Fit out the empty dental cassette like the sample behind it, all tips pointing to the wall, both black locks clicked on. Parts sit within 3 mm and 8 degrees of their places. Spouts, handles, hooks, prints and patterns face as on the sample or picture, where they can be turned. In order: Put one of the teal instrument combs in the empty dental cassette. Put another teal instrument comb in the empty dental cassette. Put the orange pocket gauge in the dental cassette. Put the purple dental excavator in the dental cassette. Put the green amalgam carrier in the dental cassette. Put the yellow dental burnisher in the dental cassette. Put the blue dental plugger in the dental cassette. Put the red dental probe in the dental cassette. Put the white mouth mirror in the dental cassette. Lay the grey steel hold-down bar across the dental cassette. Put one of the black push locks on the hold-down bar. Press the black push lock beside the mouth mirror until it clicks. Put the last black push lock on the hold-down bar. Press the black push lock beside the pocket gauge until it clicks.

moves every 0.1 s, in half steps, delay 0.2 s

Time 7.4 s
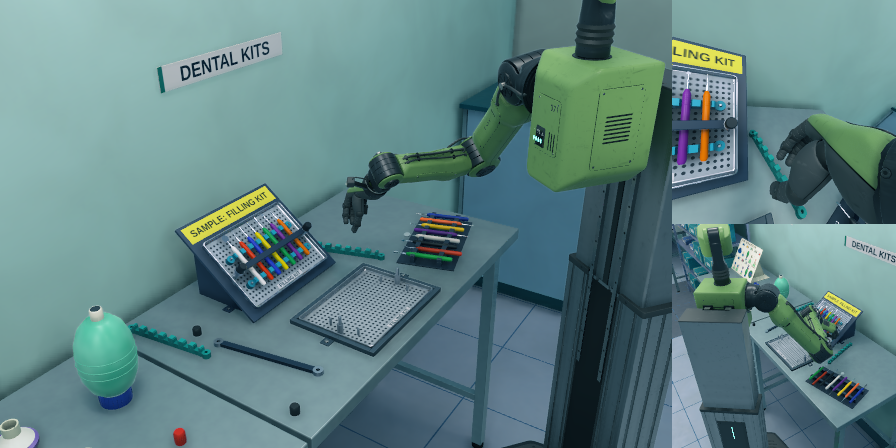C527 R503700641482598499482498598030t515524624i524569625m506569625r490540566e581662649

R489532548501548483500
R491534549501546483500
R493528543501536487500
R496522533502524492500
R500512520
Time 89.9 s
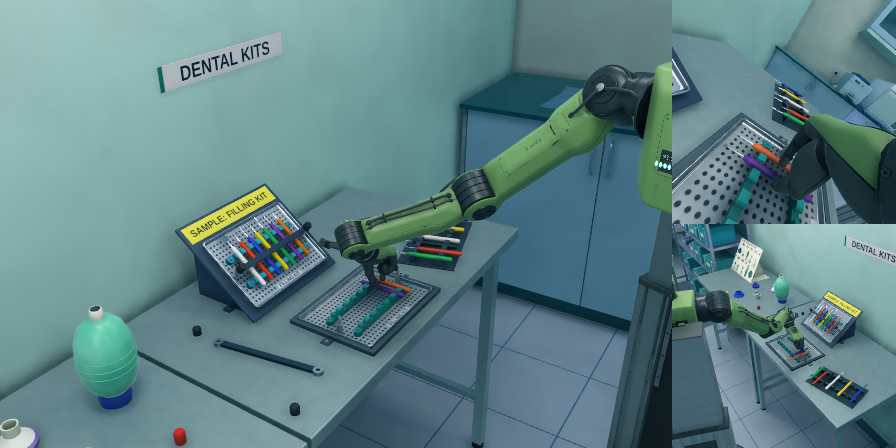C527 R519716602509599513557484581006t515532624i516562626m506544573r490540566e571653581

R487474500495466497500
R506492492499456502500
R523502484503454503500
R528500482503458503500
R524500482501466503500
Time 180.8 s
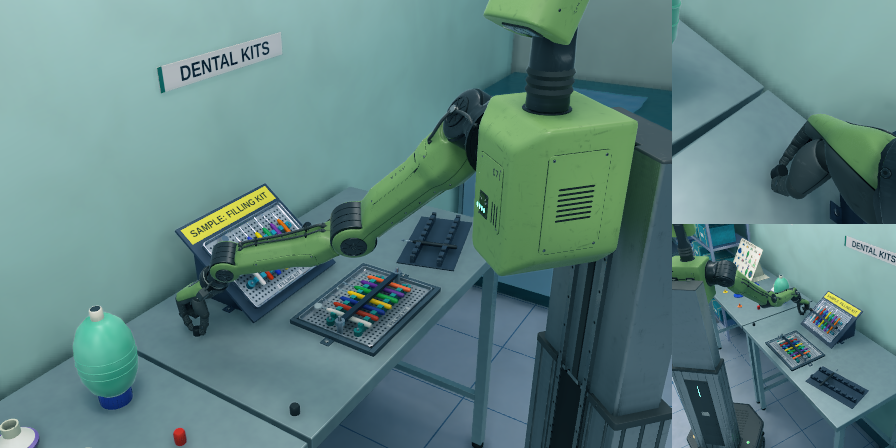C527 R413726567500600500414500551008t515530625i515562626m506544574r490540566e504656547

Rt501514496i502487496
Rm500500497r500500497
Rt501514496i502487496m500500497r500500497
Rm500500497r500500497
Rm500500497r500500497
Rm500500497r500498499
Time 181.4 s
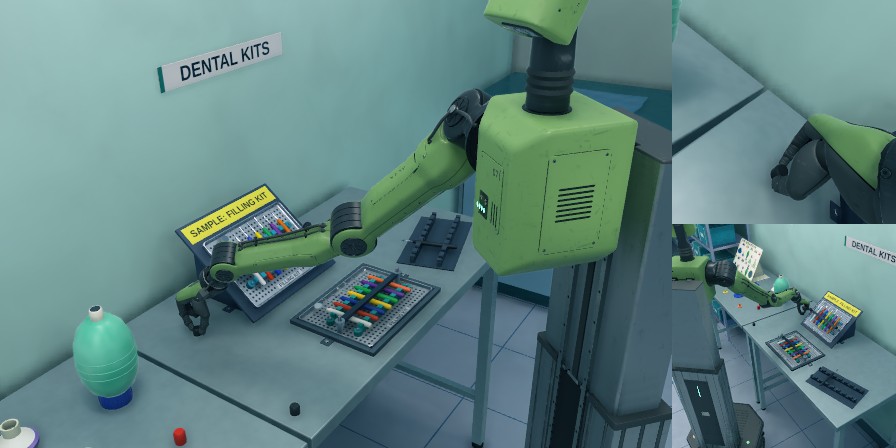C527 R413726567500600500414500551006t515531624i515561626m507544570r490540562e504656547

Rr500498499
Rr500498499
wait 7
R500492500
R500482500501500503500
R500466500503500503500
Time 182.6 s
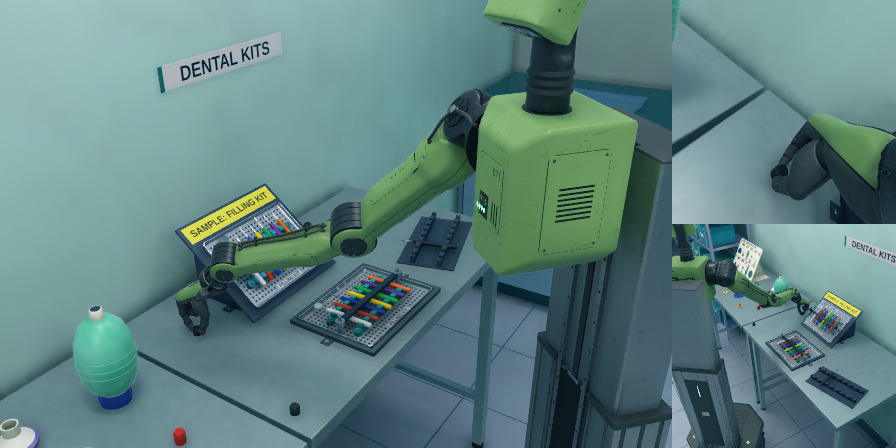C527 R413726567500600500414500551006t515531624i516561626m507544567r490538559e504656547

R504454500503500503500
R515448500505502504500
R535452501504504506500
R556466497504504506500
R575478495503504508500
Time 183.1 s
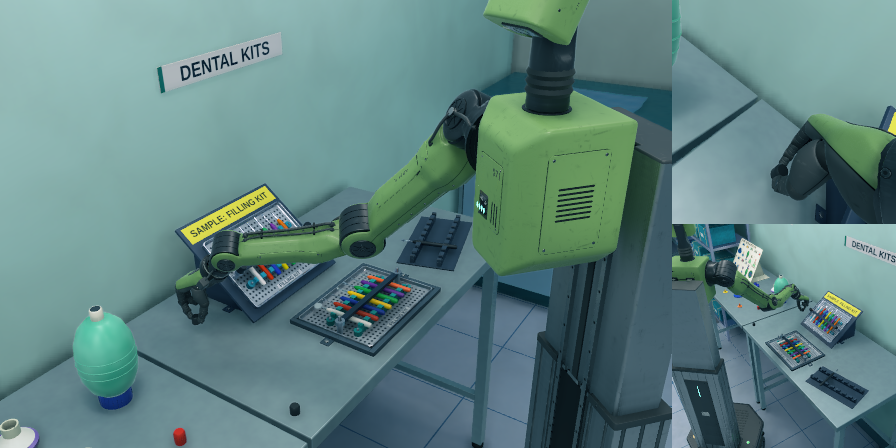C527 R414715567497600503415495552006t515531624i516561626m507544567r490538559e513660553

R586480495502500510500
R590476495504498511500
R596480493504494511500
R603486492501488512500
R607494492500484509500
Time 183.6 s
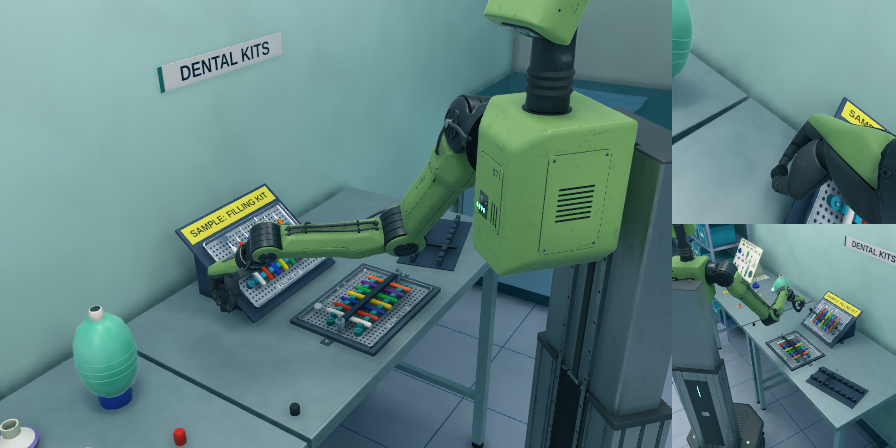C527 R435708567488599507416486552006t515531624i516561626m507544567r490538559e538665568

R607500492499482506500
R605502491497480501500
R605502491497478497500
R607502492498478490500
R606504489497480483500
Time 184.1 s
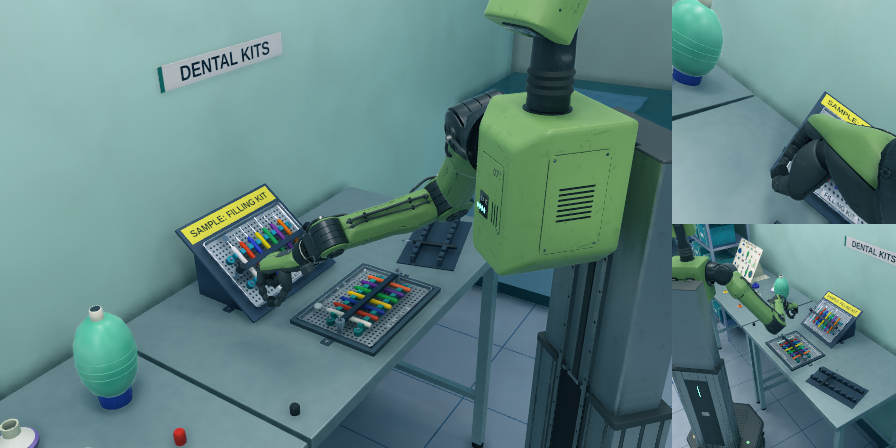C527 R463707565481598504410481539006t515531624i516561626m507544567r490538559e561649590

R602506489496484480500
R596508491497488479500
R577506496498494479500
R556504497499498484500
R531502499
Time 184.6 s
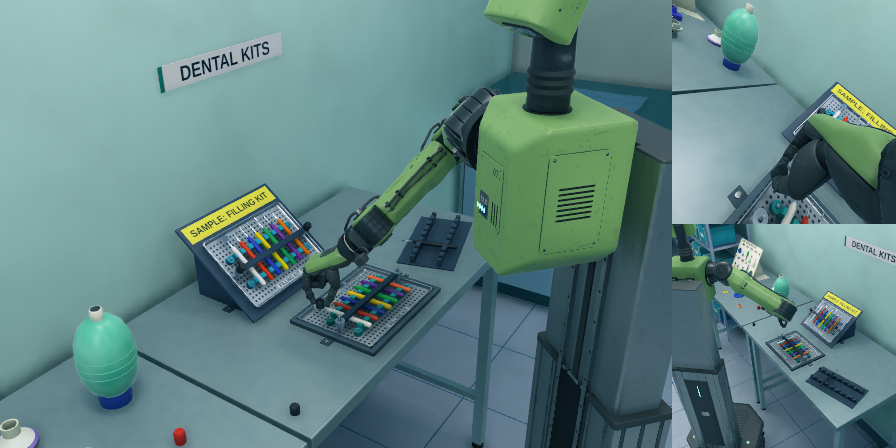C527 R489708563496600500403496525006t515531624i516561626m507544567r490538559e561624604

R513502501
hold
hold
hold
hold
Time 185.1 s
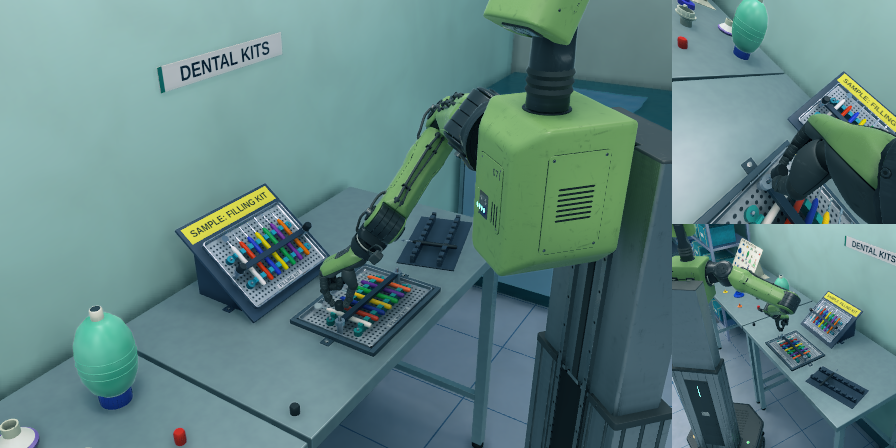C527 R495708562501600499403502525006t515531624i516561626m507544567r490538559e560620605

R499504502502504501500
R499510502501508503500
R500514500501512503500
R501516498499514502500
R501514498500514500500
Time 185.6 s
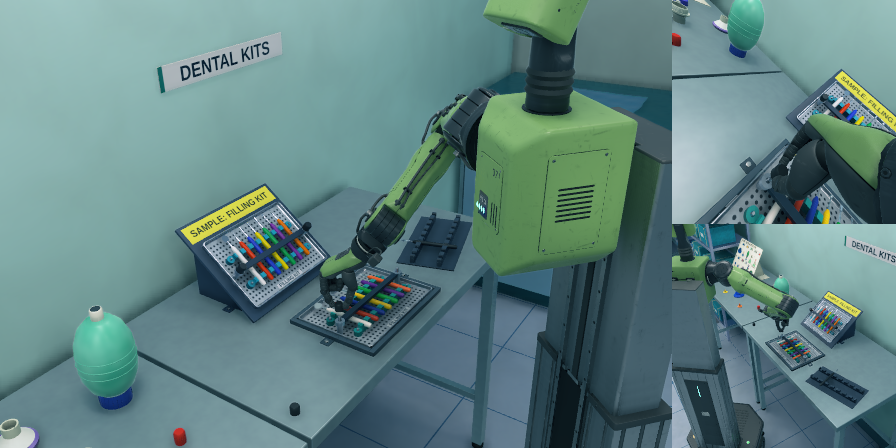C527 R495710563500600500405500530006t515531624i516561626m507544567r490538559e565627603

R498512499500510500500
R498506499
hold
hold
R500502500
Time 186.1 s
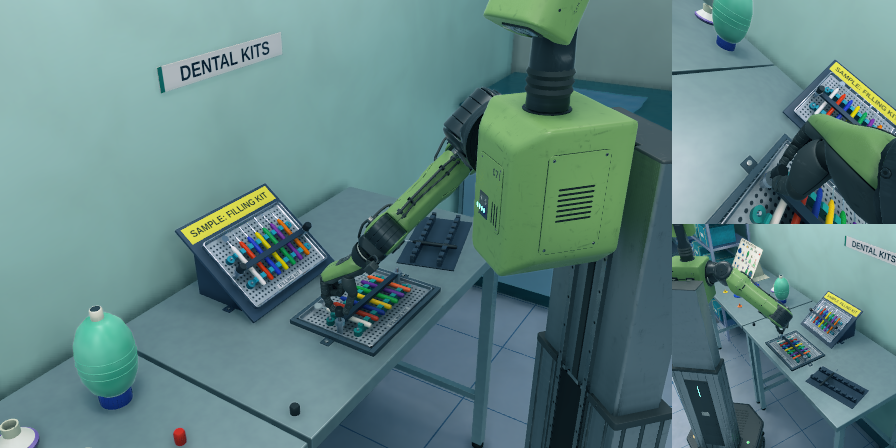C527 R495712563500600500407500537006t515531624i516561626m507544567r490538559e570635599

hold
R500504500
R500506500
R501510498
R499510497500500500500
R498510499
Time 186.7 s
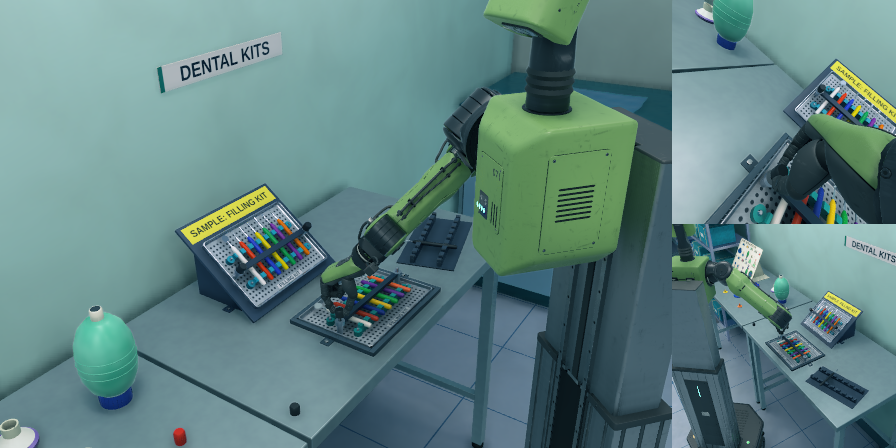C527 R495714563500600500407501537006t515531624i516561626m507544567r490538559e571637597

R500512500
hold
R501504498500500500500
hold
R500500500
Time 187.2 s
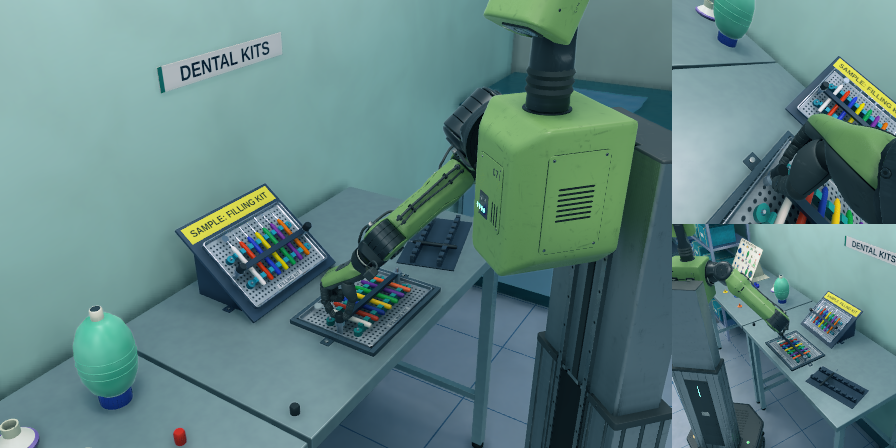C527 R495716563501600500407501537006t515532624i516562626m507544567r490538559e573639596

hold
hold
Rt501510497i501490497
Rt500503499i500497499
Rt500499500i500501500
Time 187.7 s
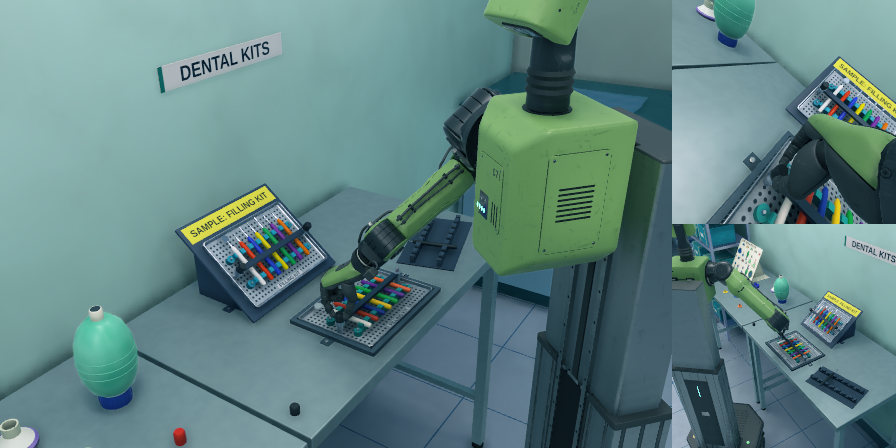C527 R495716563501600500407501537006t515531624i515562626m507544567r490538559e573639596

Rt500498500i500502500
Rt500497500i500503500
Rt500496500i500504500
Rt501496500i500505500m500500502r500501503
Rr500501505
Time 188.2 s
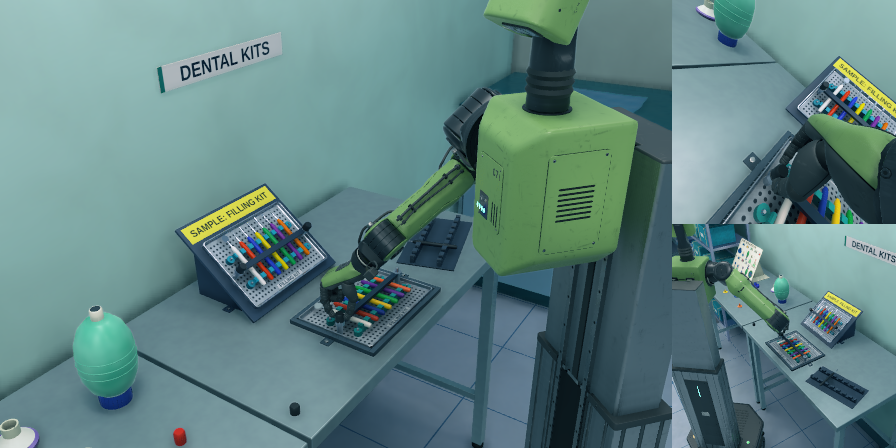C527 R495716563501600500407501537012t514528624i515565626m507544566r490538559e573639596

hold
Rm500500502r500501504
hold
Rm500500502r500501502
Rm500500502
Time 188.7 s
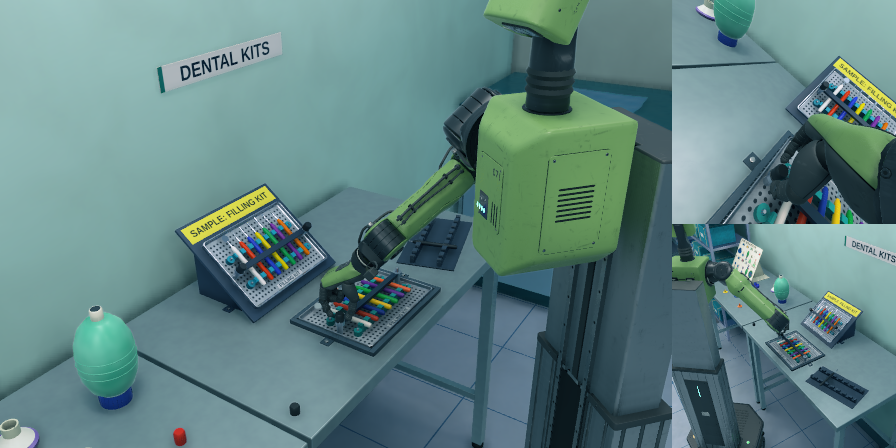C527 R495716563501600500407501537016t515525624i515569626m507544570r490540565e573639596

Ri500499500
Rm499500502
Rm499500502
R500492500m500500502
R502482501500498500500m500500502
R502478501
R502482501
R500488500500500500500
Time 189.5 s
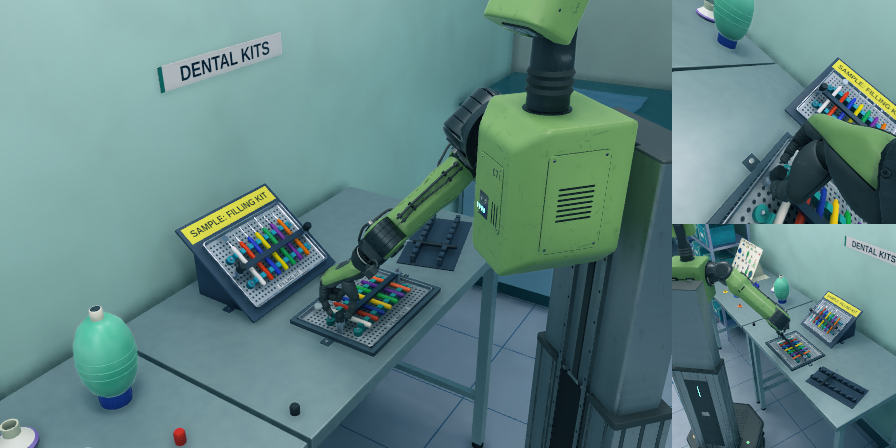C527 R495714563500600500407500536016t515525624i515568626m506543574r490540566e570635599

hold
hold
hold
Rt500505500i500494500
hold
Ri500494500
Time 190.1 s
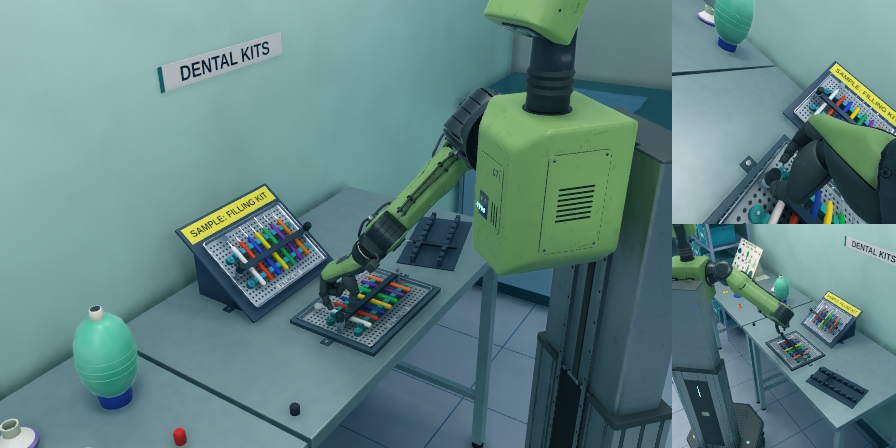C527 R495712563500600500407500536015t515526624i515567626m506543574r490540566e569633600

Rt500504500i501493500
Ri501494500
Rt499504500i500495499
Rt500504500
Rt500504500i500499500
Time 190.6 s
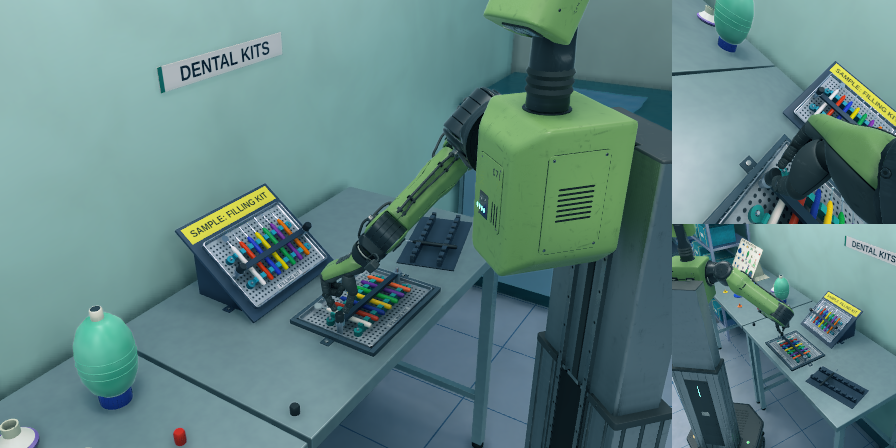C527 R495712563500600500407500536003t515532624i516557626m506544574r490540566e569633600

Rt500504500
Rt501504499i501495499
Rt500502500i500499500
hold
hold
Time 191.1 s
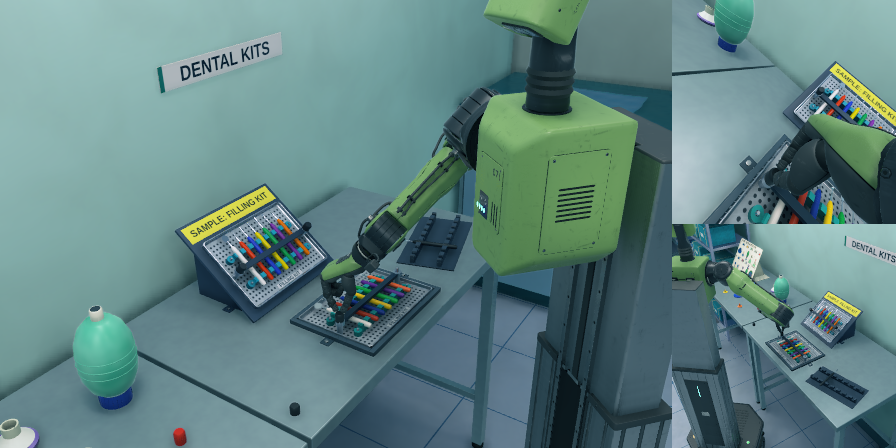C527 R495712563500600500407500536000t515538624i516555626m506544574r490540566e569633600

hold
R500506500
R499512502
R501516503
R504518506i500501500
R503518508
hold
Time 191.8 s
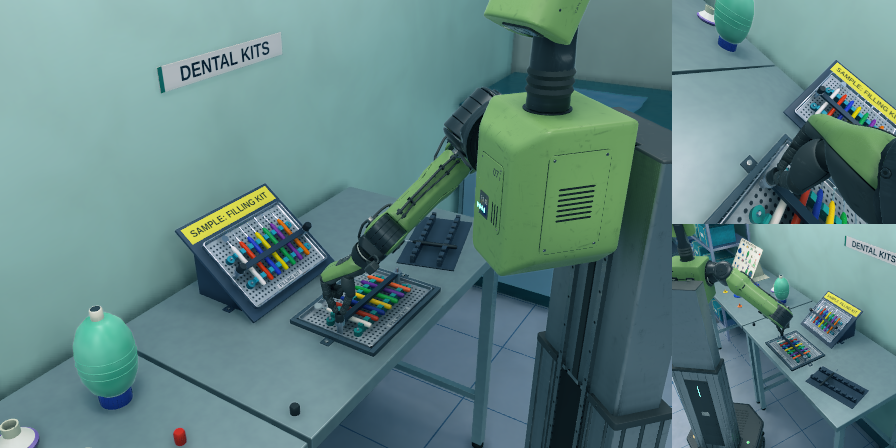C527 R495713563500600499407500536000t515538624i516555625m506544574r490540566e570634599

Ri500502500
Ri500502501
hold
R503520508t500502499i500499500
R505524509t501507498i501494498m500500497r500500497
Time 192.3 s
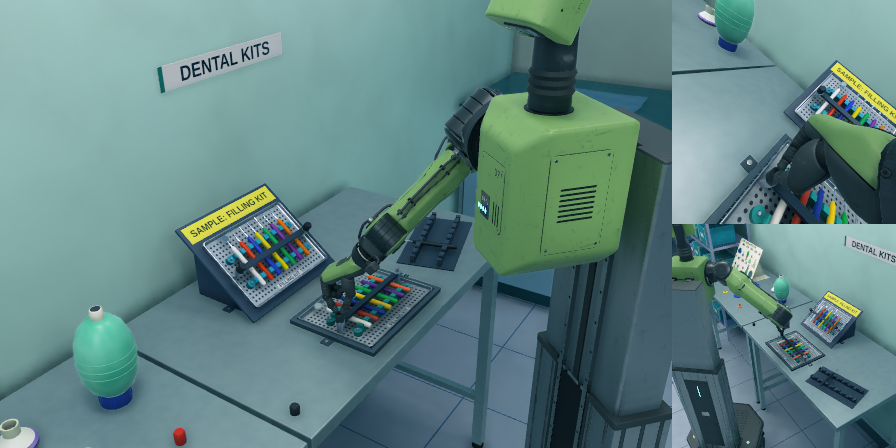C527 R495713563500600499406500535000t515538624i516555625m506544574r490540566e570634599

R506526511502500496500
R505528513i501494498m500500497r500500497
Rm500500497r500500497
Rm500500497r500500497
Rm500500497r500500497
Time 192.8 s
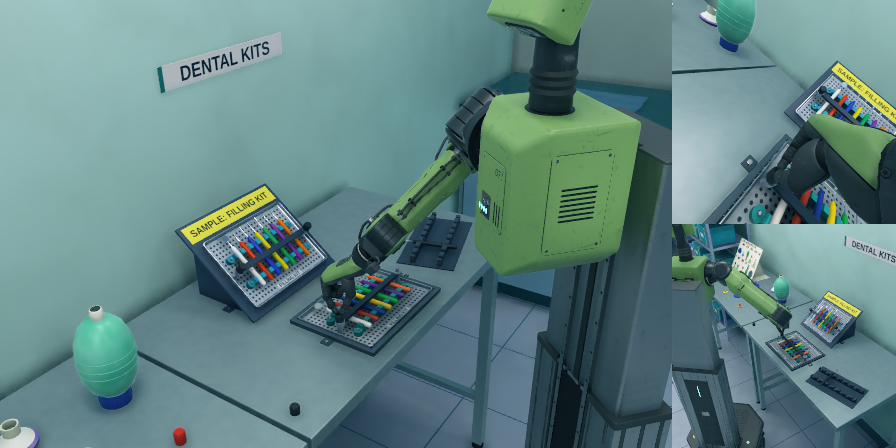C527 R495713563500600500406500535000t515540624i516556625m506544571r490540563e570634599

Rm500500497r500501498
hold
R503520508
R502510505501502498500
R501502503m500500499r500501499
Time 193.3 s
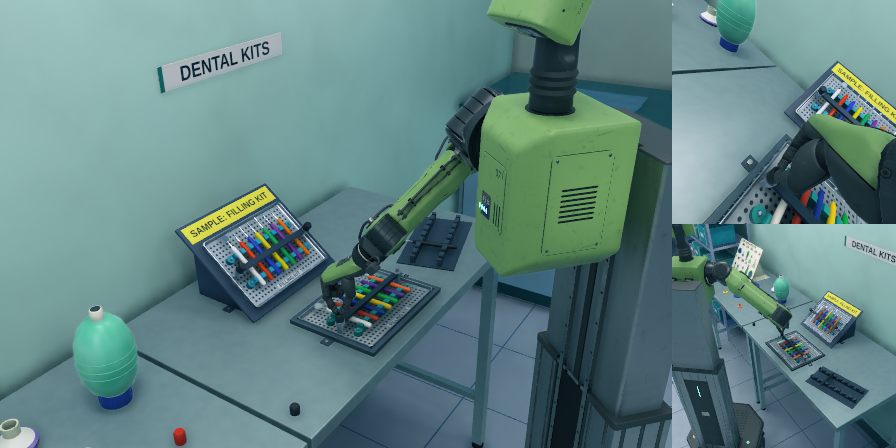C527 R495713563500600500406500535000t515540623i516555625m506544567r490541559e570634599

R500494500
R501494498
hold
R501498498t499497501i499503501m500500508r500498507
hold
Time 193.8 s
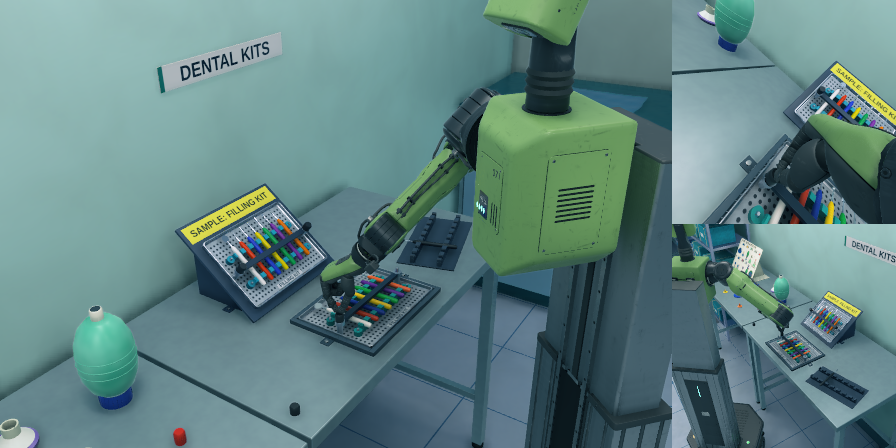C527 R495712563500600500407500536000t516541623i517553624m506544566r490542558e570634599

Rt500492501i499507501m500500507r500499506
Rt500486500i499513500m500500502
Ri499512500m500500501r500500501
hold
hold
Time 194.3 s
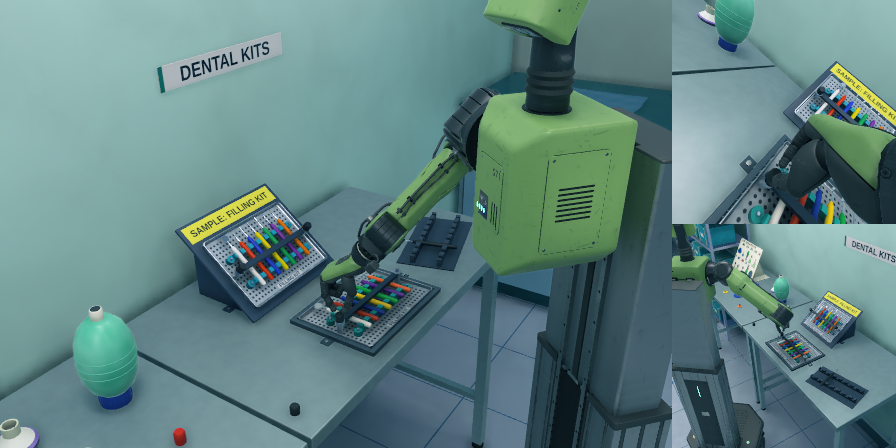C527 R495712563500600500407500535011t515528624i515565625m506544574r490540566e569633599

hold
hold
hold
R500508500
R501516498
R501520498
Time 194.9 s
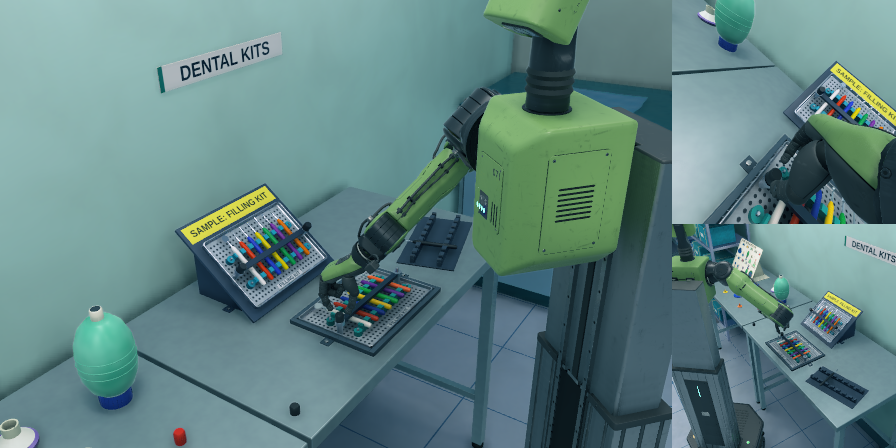C527 R495713563500600500406500535016t515525624i515568625m506544574r490540566e570634599

R500518500500498500500
R500512500
hold
hold
hold
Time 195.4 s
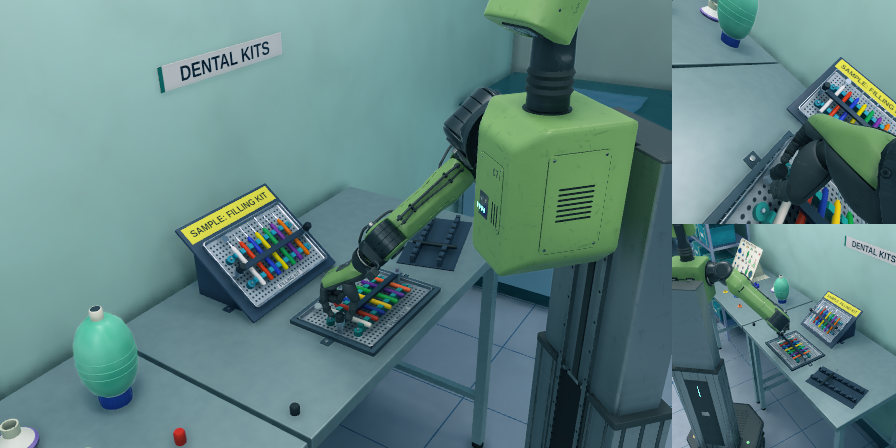C527 R495716563501600500406501535016t515525624i515568625m506544574r490540566e573639596

Rt500504500i500496500
hold
Rt500504500i500496500
Rt500503500i500496500
Rt500503500i500496500
Rt500503500i499500500
Rt500501500i500498499
Rm500500499r500500499
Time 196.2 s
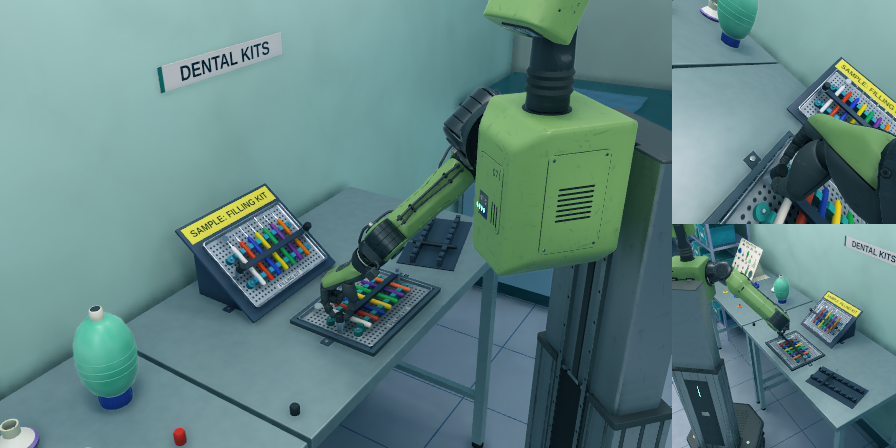C527 R495716563501600500406501535008t515530624i515564625m506544574r490540566e573639596

Ri501496499m500500498
Rr500500498
Ri500497500m500500498
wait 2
R500496500
R500494500
hold
R501496498500502500500t500502499
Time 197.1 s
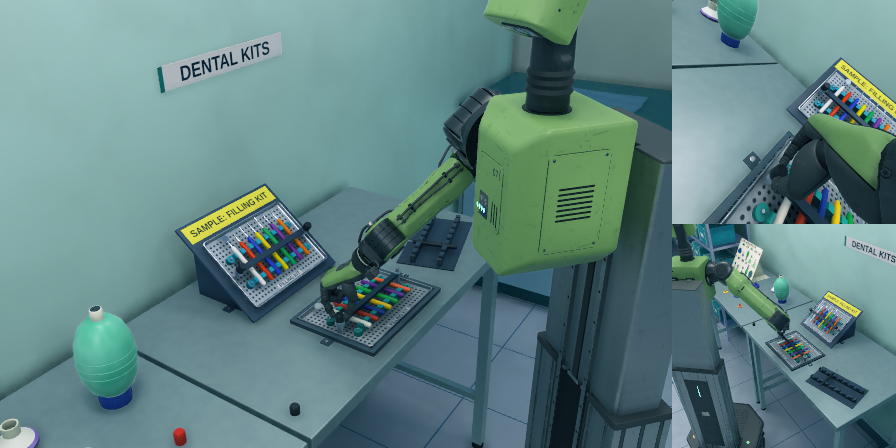C527 R495716563501600500406501535009t515530624i515563626m506544572r490540564e572638596

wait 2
Rt500501500i500498499
Ri500499500
Rt500499500i500501500
Rt500498500i500502500
Rt500496500i500504500
Rt500495500i499505500
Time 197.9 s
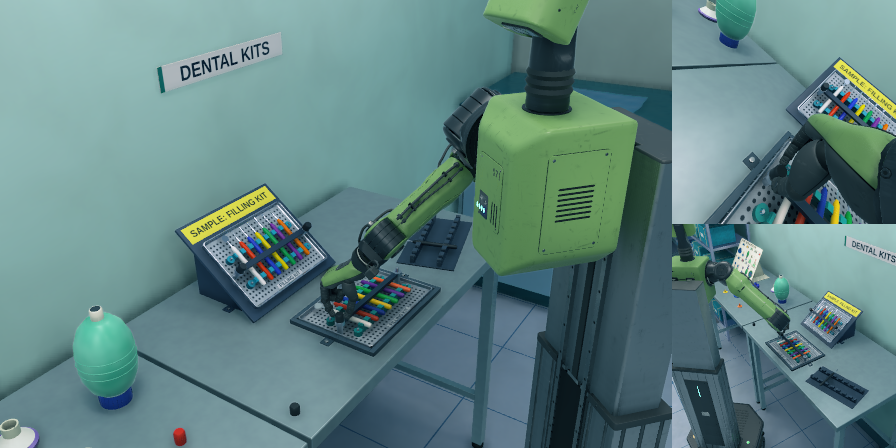C527 R495715563501600500407501535010t515529624i515564626m506544572r490540564e572638596

Rt500497500i500505500m500500501r500500501
Rm500500502r500500502
hold
Ri500500499
hold
hold
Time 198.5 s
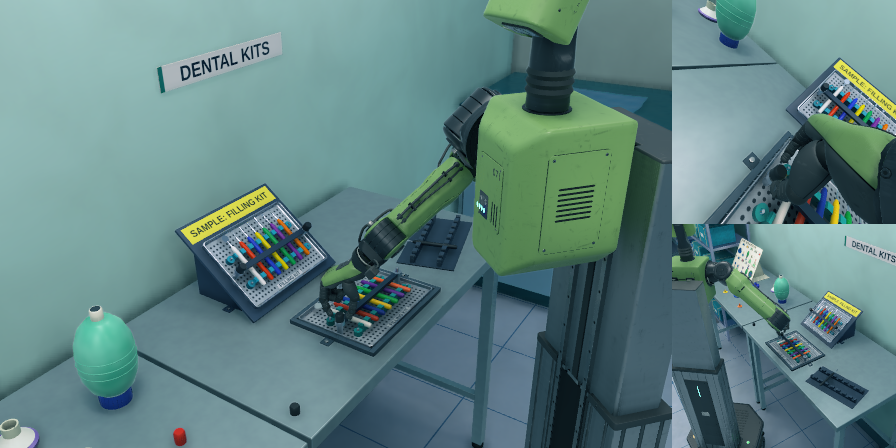C527 R495715563501600500407501535017t515525624i515569625m506544574r490540566e572638597

hold
R500500500
hold
R500498500
R500490500
R499478497
R495468491499496502500
R489466480500494504500
R484480464500492504500
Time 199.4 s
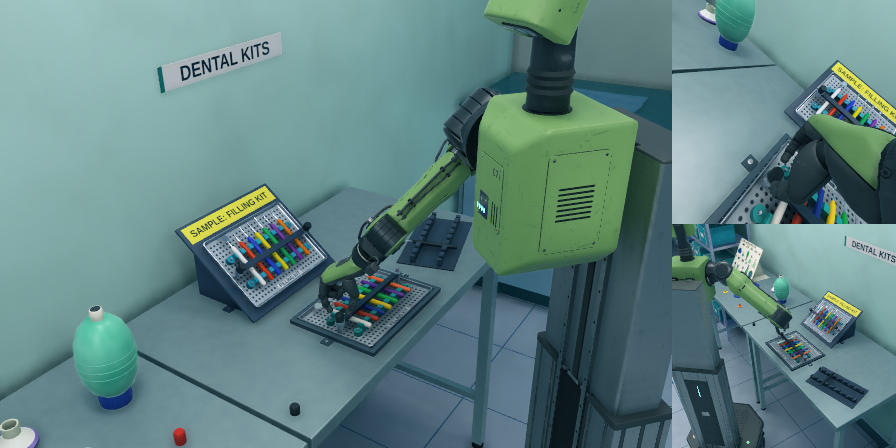C527 R495711562500600500406500535017t515525624i515569625m506544574r490540566e569633600

R477498450499490506500
R472510441499488506500
R468514439501488503500
R468518439502488501500
R468520441503486499500
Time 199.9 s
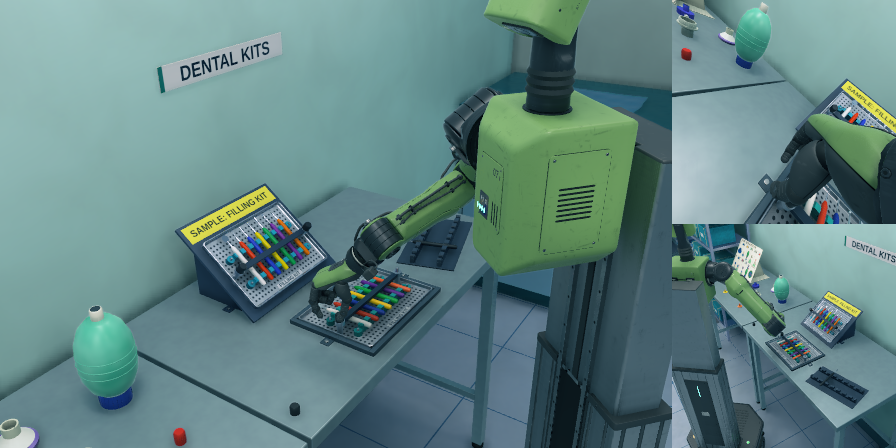C527 R489711550496600500404496526017t515525624i515569625m506544574r490540566e575652586

R474518451503488499500
R482514463501490498500
R491508481501494498500
hold
hold
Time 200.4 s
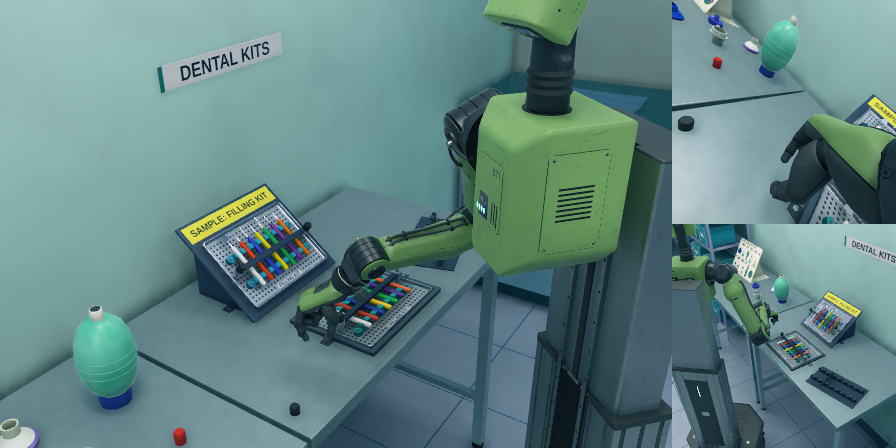C527 R483715538497600501401497517017t515525624i515569625m506544574r490540566e574666569

hold
hold
B500500501
B500500509
B499500525
R499500497 B498500543
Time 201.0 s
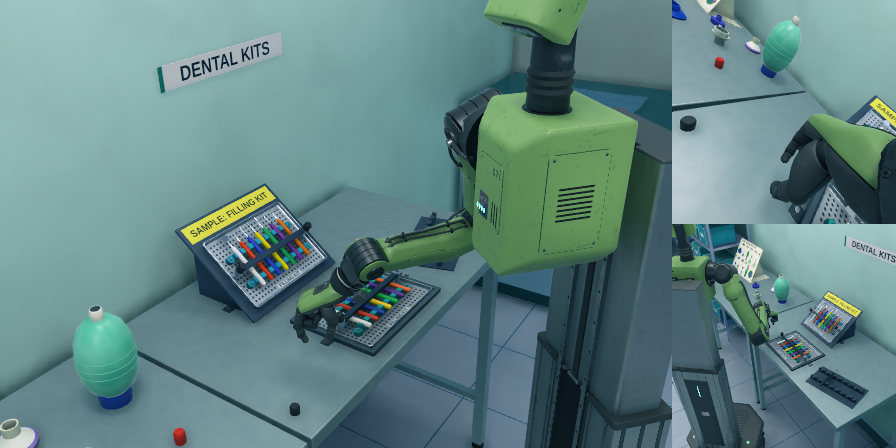C527 R483715538497600501401497516017t515525624i515569625m506544574r490540566e574666568

B497500557
B497500566
R499498497 B497500569
B497500566
B498500559
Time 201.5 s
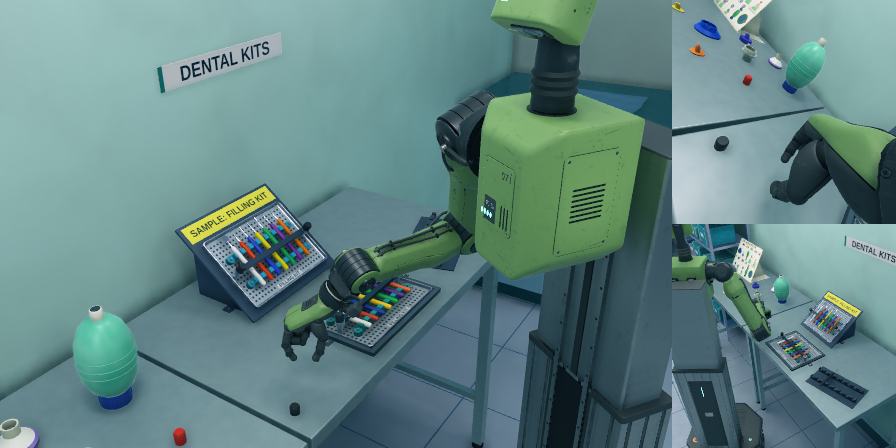C527 R476715518497600500400497498017t515525624i515569625m506544574r490540566e559667564

B498500547
R502500501 B499500531
R501500503 B499500513
hold
R501500503
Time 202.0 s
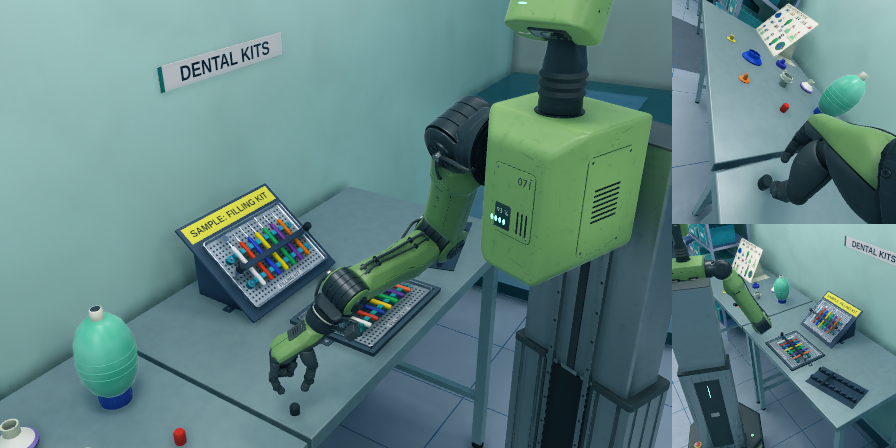C527 R473715499497600500402497481017t515525624i515569625m506544574r490540566e548667559

hold
hold
hold
R499516502499504497500
R498532504501506494500
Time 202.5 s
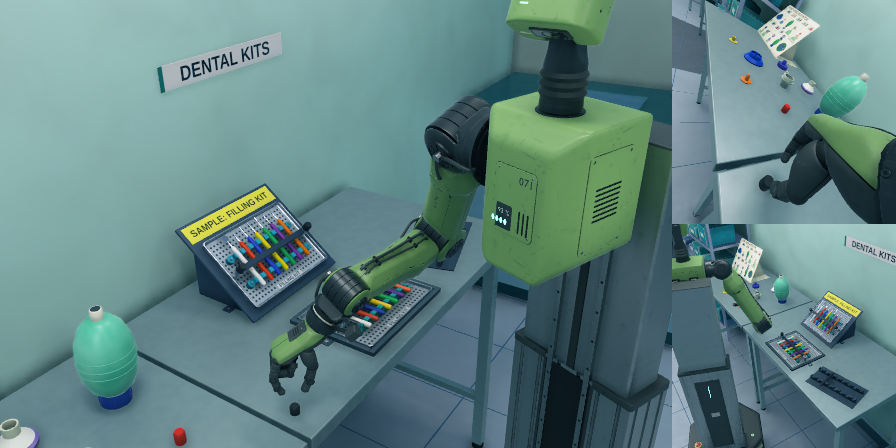C527 R473715499497600500402497481017t515525624i515569625m506544574r490540566e549667560

R498542504500502496500
R499542502501498498500
R502536501500496500500
R500524500500496500500
R500514500
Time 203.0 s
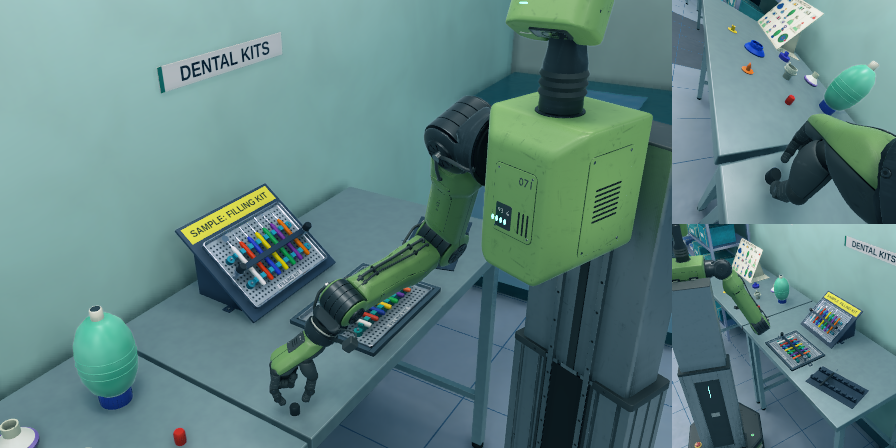C527 R473724500500600500402500482017t515525624i515569625m506544574r490540566e550669557

hold
hold
hold
Rt500504500i500497500
hold
Rt500504500i500497500
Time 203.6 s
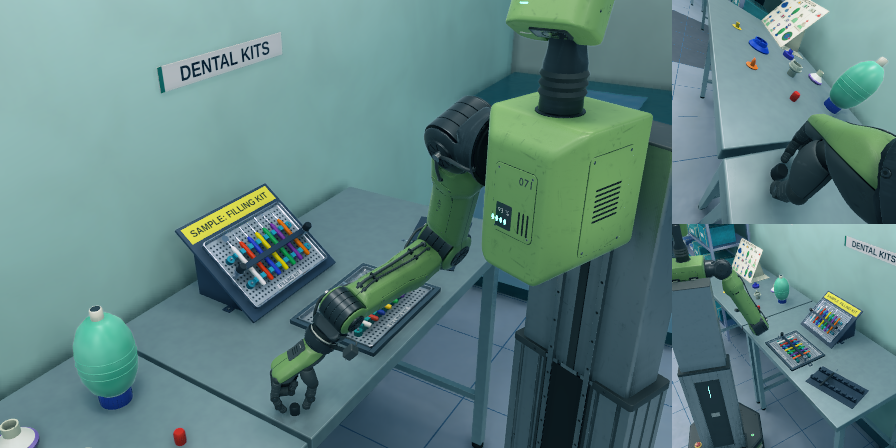C527 R473726500500600500402500481016t515525624i515569625m506544574r490540566e551669556

Rt500504500i500497500
Rt500504500i500497500
Ri500497500
Rt500504500i500497500
Rt500502500i500499500
Rt501506498i501494498m500500499r500500499
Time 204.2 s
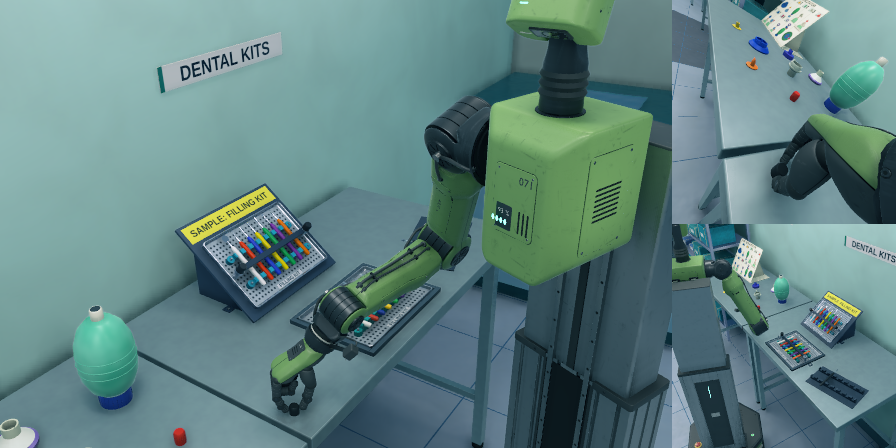C527 R473726500500600500402500481008t515532625i515565625m506544574r490540566e551669556

Rt501511496i501489496m500500497r500500497
Rt501511496i502488496
Rt501511496m500500497r500500497
Rm500500497r500500497
Rt501511497m500500497
Rm500500497r500500497
